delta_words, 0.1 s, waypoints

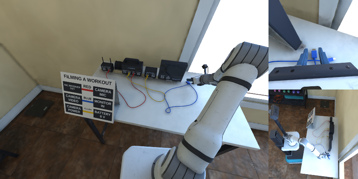R 448 620 657, -24 67 71, 95 -1 33, 31. Base. Camera 1520, 0 75 66, 100 0 0

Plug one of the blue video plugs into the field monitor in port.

R right 0 tipaway 0 B499500500
